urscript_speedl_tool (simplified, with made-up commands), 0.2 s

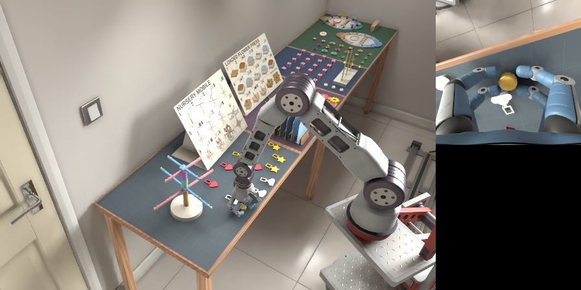R 106 1260 1077, 0 100 0, -75 0 -66, 24, tips 18 -20 130, 18 20 130, -18 20 131, -18 -21 130. Base. Camera 2047, 0 64 76, 100 0 0

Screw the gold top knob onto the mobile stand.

speedl(in_tool([0.000, 0.000, 0.000, 0.00, 0.00, 0.00]), a=5)
rq_move(223)
set_thumb([0.000, 0.020, 0.000])
set_index([0.000, -0.024, 0.000])
set_middle([0.000, -0.027, -0.002])
set_ring([0.000, 0.026, 0.000])
set_base([0.000, 0.000, 0.00])
